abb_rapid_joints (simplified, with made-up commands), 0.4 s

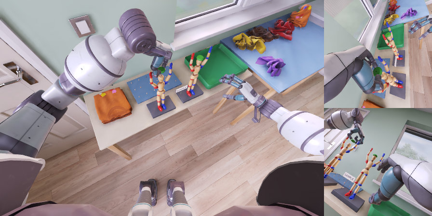R joints 12 62 -32 87 8 48 44, 581 -360 892, 56 65 -51, 34 39 86, 100, tips 22 -2 153, 34 118 154, 9 118 154. L joints 55 31 -50 126 39 -96 40, 549 10 1063, -6 5 -100, -90 44 7, 15, tips 25 -33 133, 26 -82 135, 8 -55 81. Torso joints 556. Base. Camera 109 1 1518, 47 0 -88, 1 -100 0
T_ROB_R: MoveAbsJ [12.1,61.7,-32.5,87.0,8.4,48.2,44.2], v10, fine, tool0;
T_ROB_R: g_MoveTo 99.6;
T_ROB_R: Set_thumb [21.7,-2.0,152.8];
T_ROB_R: Set_index [33.6,118.0,154.5];
T_ROB_R: Set_middle [9.3,117.9,154.4];
T_ROB_L: MoveAbsJ [54.8,31.3,-49.8,126.3,39.3,-96.4,39.9], v10, fine, tool0;
T_ROB_L: g_MoveTo 14.6;
T_ROB_L: Set_thumb [24.6,-33.2,133.1];
T_ROB_L: Set_index [25.8,-81.8,134.7];
T_ROB_L: Set_middle [8.5,-54.7,81.0];
Set_torso [556.2];
Set_base [0.0,0.0,0.0];

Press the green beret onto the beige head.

T_ROB_R: g_MoveTo 99.4;
T_ROB_R: Set_thumb [21.8,-1.2,152.8];
T_ROB_R: Set_index [33.5,118.1,154.4];
T_ROB_R: Set_middle [9.3,117.3,154.4];
T_ROB_L: MoveAbsJ [54.3,31.3,-50.3,125.9,39.1,-96.5,39.7], v30, fine, tool0;
T_ROB_L: g_MoveTo 11.2;
T_ROB_L: Set_thumb [24.8,-34.0,132.5];
T_ROB_L: Set_index [25.8,-78.2,133.5];
